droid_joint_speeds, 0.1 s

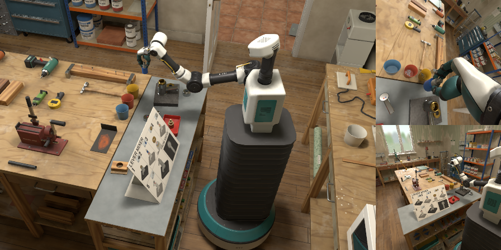R joints 68 5 74 -15 -107 19, 627 -326 329, 0 0 -100, 84 -54 0, 15, tips 15 31 124, 24 61 125, 6 60 125, -10 42 56, -22 42 51. Torso joints 371. Base. Camera 424 1400 1607, -3 -70 -72, -100 1 2

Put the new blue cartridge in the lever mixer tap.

[0.01, -0.01, -0.02, -0.01, 0.01, 0.00, 1.00, 0.000, 0.000, 0.000, 0.000, 0.000, 0.000, 0.000, 0.000, 0.000, 0.000, 0.000, 0.000, 0.000, 0.000, 0.000, 0.000, -0.020, -0.110, 0.00]
